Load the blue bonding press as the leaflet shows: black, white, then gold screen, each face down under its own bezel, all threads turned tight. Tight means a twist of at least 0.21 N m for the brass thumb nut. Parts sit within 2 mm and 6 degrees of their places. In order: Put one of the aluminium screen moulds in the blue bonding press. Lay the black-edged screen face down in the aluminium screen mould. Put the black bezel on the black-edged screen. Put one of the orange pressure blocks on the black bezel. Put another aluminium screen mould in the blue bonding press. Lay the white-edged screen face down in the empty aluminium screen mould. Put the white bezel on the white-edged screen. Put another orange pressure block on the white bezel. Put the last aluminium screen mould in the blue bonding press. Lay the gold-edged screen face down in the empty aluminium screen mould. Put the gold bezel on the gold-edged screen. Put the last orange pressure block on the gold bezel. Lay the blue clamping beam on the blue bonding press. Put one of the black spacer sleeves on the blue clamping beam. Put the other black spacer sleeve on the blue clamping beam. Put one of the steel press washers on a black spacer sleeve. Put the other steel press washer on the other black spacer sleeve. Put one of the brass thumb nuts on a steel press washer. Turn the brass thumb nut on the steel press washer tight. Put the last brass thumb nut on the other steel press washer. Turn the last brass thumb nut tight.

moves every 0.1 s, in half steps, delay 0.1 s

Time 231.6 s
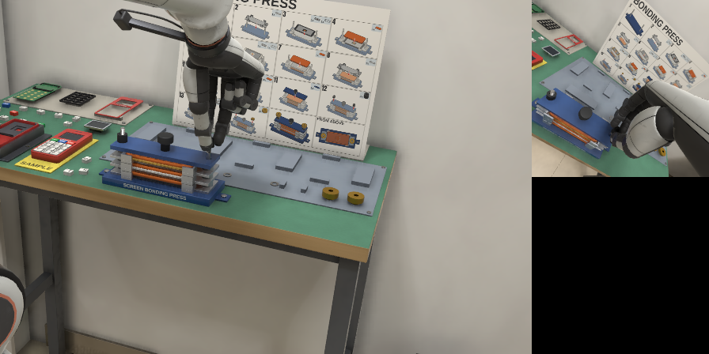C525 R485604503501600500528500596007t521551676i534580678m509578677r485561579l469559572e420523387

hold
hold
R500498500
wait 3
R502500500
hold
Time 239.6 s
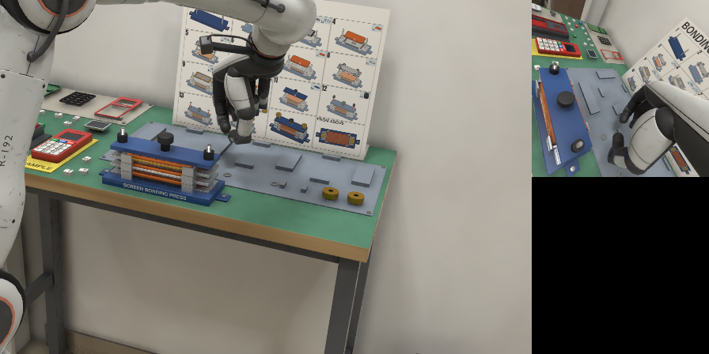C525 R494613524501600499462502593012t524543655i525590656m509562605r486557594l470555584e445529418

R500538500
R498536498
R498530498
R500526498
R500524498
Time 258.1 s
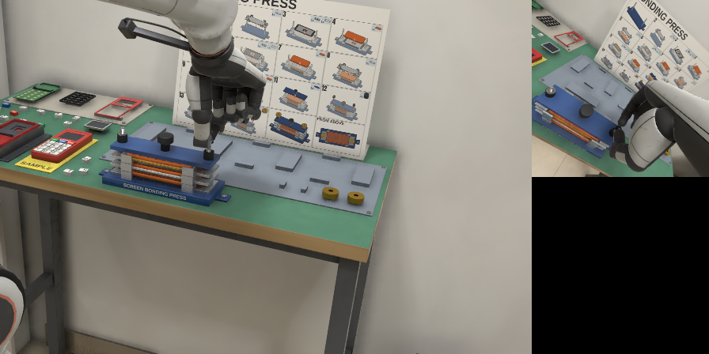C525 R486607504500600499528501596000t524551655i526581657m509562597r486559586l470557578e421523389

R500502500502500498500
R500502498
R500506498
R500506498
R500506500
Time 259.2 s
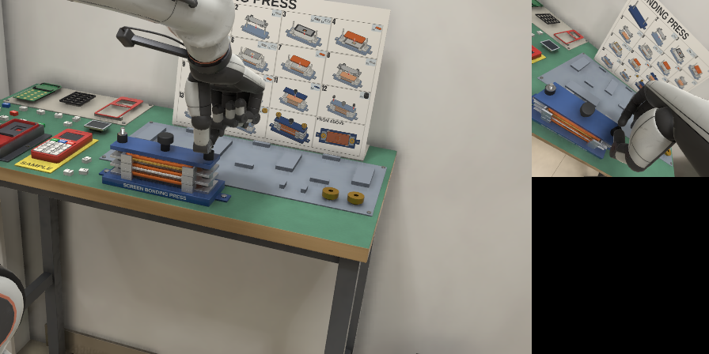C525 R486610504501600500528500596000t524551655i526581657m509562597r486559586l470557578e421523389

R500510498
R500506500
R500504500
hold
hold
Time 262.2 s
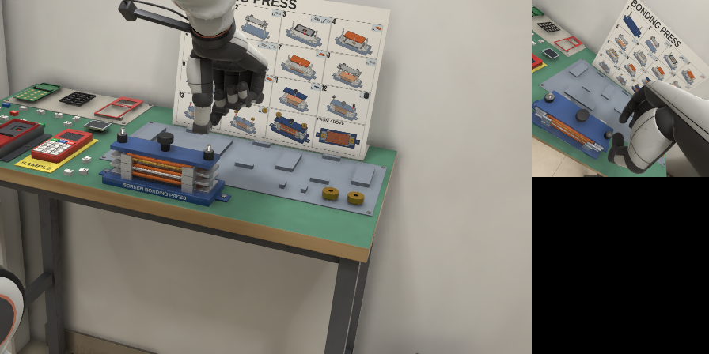C525 R486601504500600499528501596014t524542659i524592662m508561610r486557594l469555584e421523388

Rt498451514i507545512m496577562
Rt499462503i508531501m500572540
Rt497481498i506513498m503547511
Rt498493498i504506498m504521500
Rm502512499
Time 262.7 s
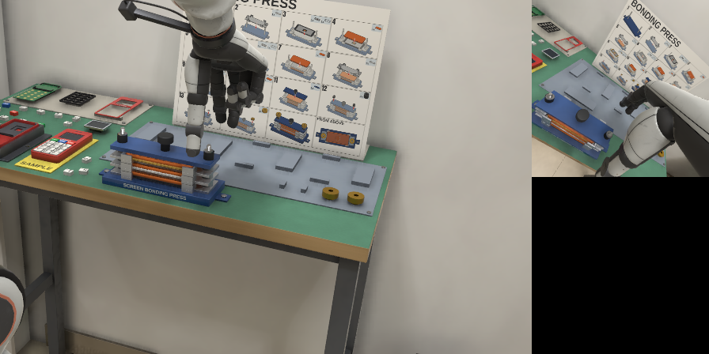C525 R486601504500600499527501596134t523487676i531646678m507637679r486557594l469555584e421523388

hold
R502498500t500506501i500492501m500492500
R508498500t500511501i500486501m500488500
R514498499t500513501i500486501m500488500
R520498501t500512500i500488500m500488500
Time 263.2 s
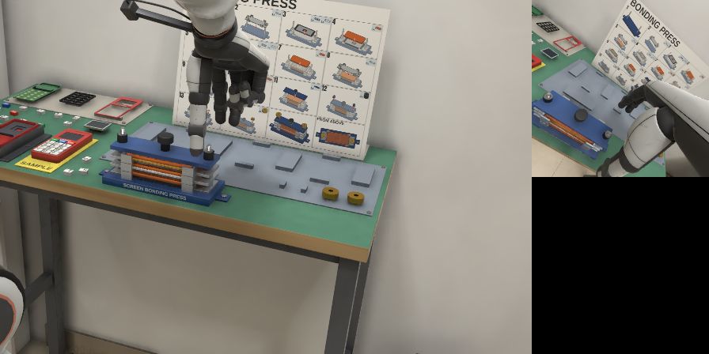C525 R487600504500600499527501596123t522494677i534637678m509639678r486557594l469555584e421523389

R526500503t500512500i500488500m500488500
R532500502t500512500i500489500m500488500
R538498502t500512500i500488500m500488500
R546500504t500511500i500488500m500488500
R552500503t500510500i500488500m500488500
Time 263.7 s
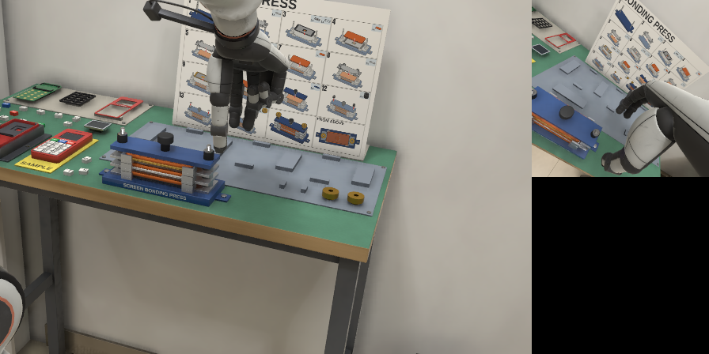C525 R496600504500600499527501596085t522513677i534618678m509620678r486557594l469555584e424523393

R556500503t500510500i500488500m500488500
R556498505t500510500i500488500m500488500
R558498505t500509500i500489500m500488500
R558500505t500510500i500495500m500495500
R558502505t500509500i500497500m500496500
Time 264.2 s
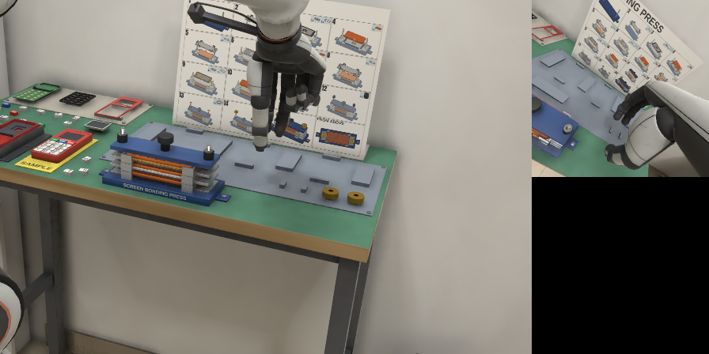C525 R510600506499600499527501596053t522527677i534600678m509602678r486557594l469555584e432524401

R556504505t500504499i500496499m500497499r500500499
R556508503t499500500i500499500m500499500r500500501
R556512503t500501500i500499500m500499500r500500501
R556516503t501510498i499496499m500496499r500500498l501501498
R552520503t500501500i500501500m501500500r500500499l501500500
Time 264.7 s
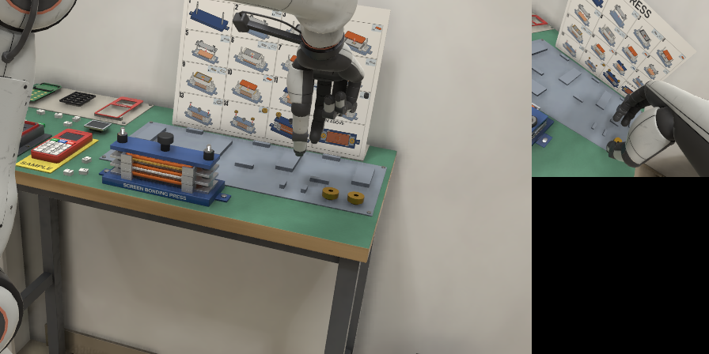C525 R527603507499600499527501596042t521534676i534596678m509598678r486557594l469555584e442526408

R546526504t500499500m500501500
R540534504t499496501m500502501r500500501
R532538502502502498500
R524540501
R514536499
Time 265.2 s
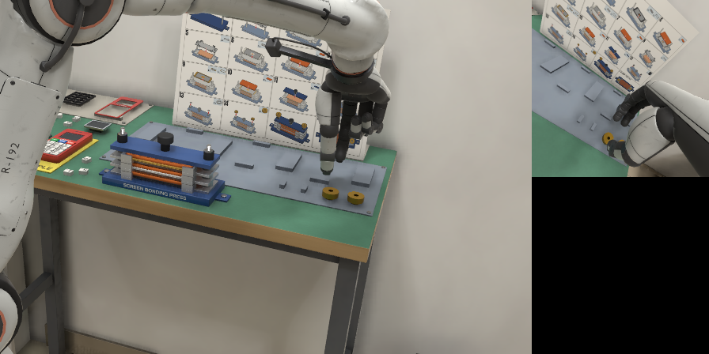C525 R539612508499600499528501596041t521535676i534597678m509598678r486557594l470555584e452530414

R506532500
R502528498
R500520498
R500510498
hold
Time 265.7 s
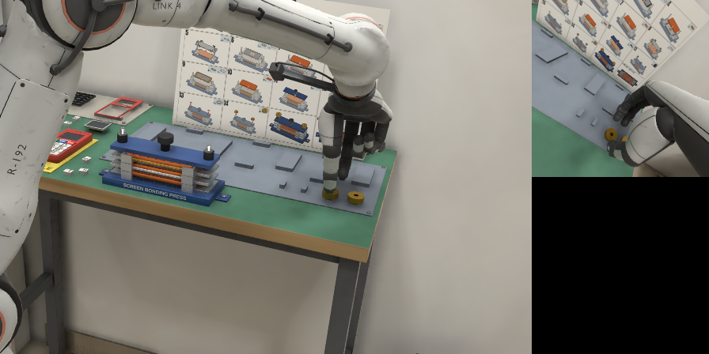C525 R540620508500600499528501596041t521535676i534597678m509597678r486557594l470555584e455531416

R498500500
hold
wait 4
R498496496
hold
hold
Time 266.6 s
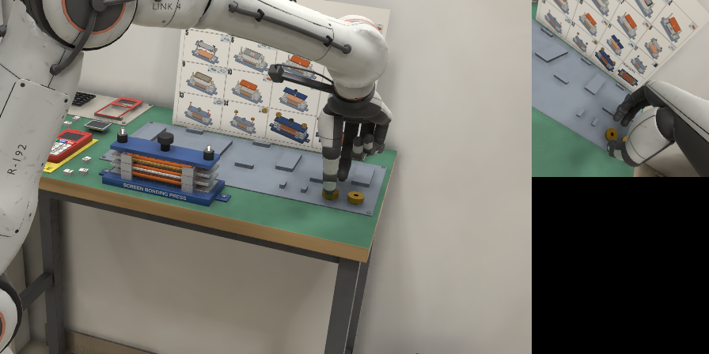C525 R540620508500600499528501596041t521535676i534597678m509597678r486557594l470555584e454531416

R498498500
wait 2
R498508498
R498518498498500500500
R498522500
R500520500
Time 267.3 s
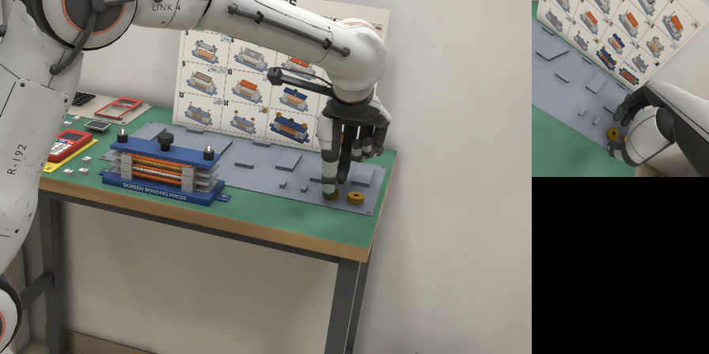C525 R540622508500600499528501596041t521535676i534597678m509597678r486557594l470555584e455531416

R500516498
R500510498
hold
hold
R498498498
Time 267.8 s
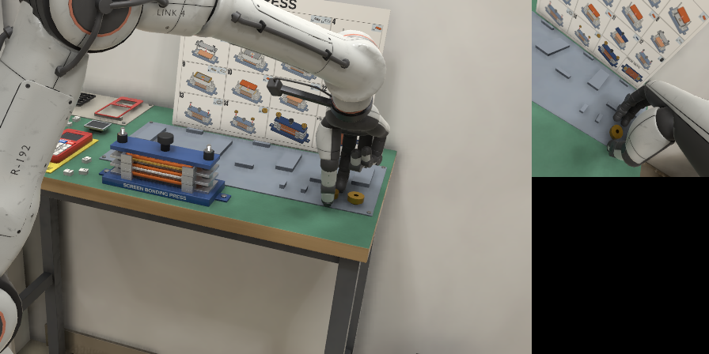C525 R540626508500600498528502596041t521535676i534597678m509597678r486557594l470555584e456532417

hold
Rt500502500i500498500m500498500
Rt500505500i500495500m500495500
Rm500495500
Rt500504500i500495500m500495500
Rt500503500i500495500m500495500
Rt500503500i500495500m500495500
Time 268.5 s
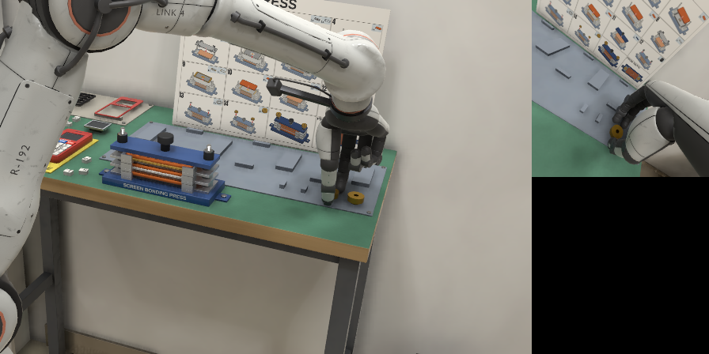C525 R540626508500600498528501596030t521540676i534592678m509591678r486557594l470555584e456532417

Rt500504500i500495500m500495500
Rt500504500i500495500m500495500
Rt500499500i500495500m500499500
Rt500506498i499497499m500497498r500500499
Rt501514496i499495498m500494497r500500496l500501497
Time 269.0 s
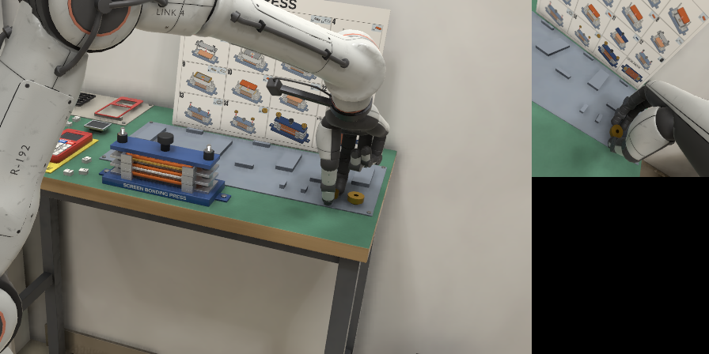C525 R540626508500600499528501596023t521542677i534586679m509586679r486557594l470555584e456532417

Rt502521494i498493497m499492496l501501496
Rt502519495r500500496
R498488498i499491497m499491497r500500496l501501496
R498476498i499491497r500500496
R496458500r500501496l500501497
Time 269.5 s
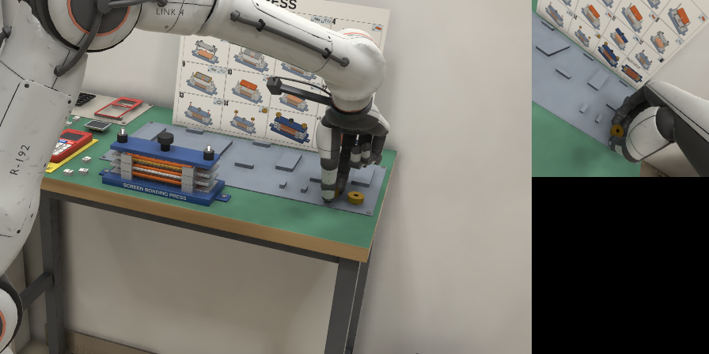C525 R540625508500600498528501596020t522544676i534586678m508586678r486557587l470557579e455532416

R492446500500496500500r500501496l500501497
R478430501500492500500
R462422500500492500500r499501496l500501497
R442424501500490500500
R422434504500488500500
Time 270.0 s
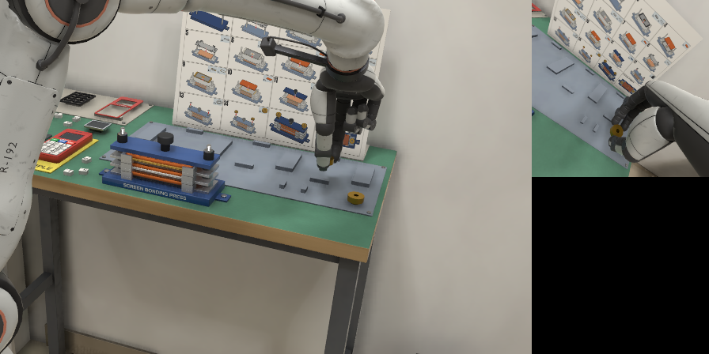C525 R534608509500600499523501597020t521544676i534586678m508585678r486558582l469558574e451529414

R408450505500488502500r500502498l500501498
R400460505500488502500
R398474503498486502500
R396484505498486502500
R394492505500488502500
